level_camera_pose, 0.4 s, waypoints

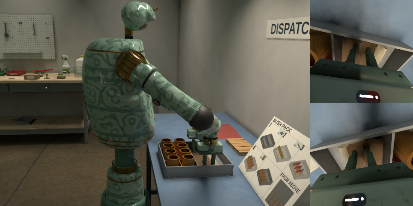R 262 610 1194, 0 100 0, -99 0 -11, 26. L 237 610 1390, -1 100 -1, 99 1 11, 27. Base. Camera 634, 0 24 97, 100 -1 0
R566652549500600500401500489026 L559652597499600499599501511027 B500500500

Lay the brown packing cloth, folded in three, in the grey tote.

R564653548500600500401500489037 L558653597500600499599500511037
